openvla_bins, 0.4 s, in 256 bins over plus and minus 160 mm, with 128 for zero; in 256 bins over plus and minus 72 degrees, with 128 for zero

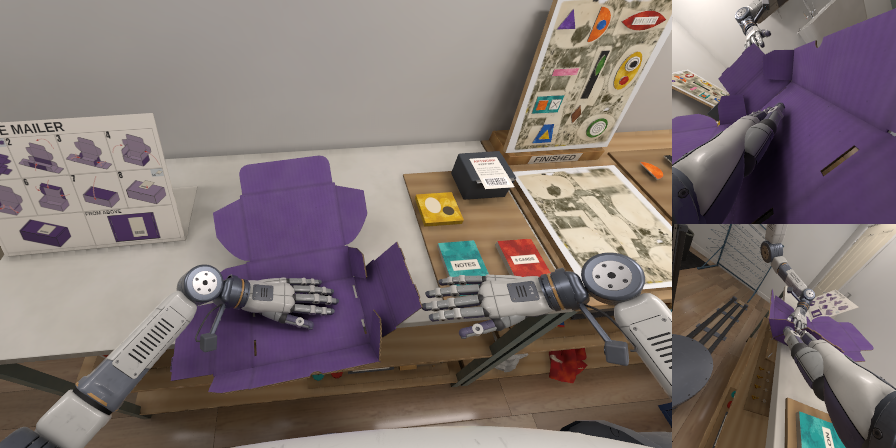R 260 188 596, -24 59 77, -97 -20 -14, 29, tips 55 104 74, 26 143 97, 6 153 103, -18 145 98, -40 123 85. L -97 212 714, 29 56 77, -95 24 19, 29, tips 56 -104 74, 27 -143 98, 4 -153 102, -18 -145 97, -40 -123 85. Base. Head -6 52. Camera 1502, 0 -62 -79

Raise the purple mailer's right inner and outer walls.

154 92 120 128 121 124 81 128 128 128 128 128 128 128 126 130 128 128 128 128 128 128 128 128 128 128 128 128 42 128 128 128 128 126 125 128 128 128 128 128 128 128 128 128 128 128 128 128 128
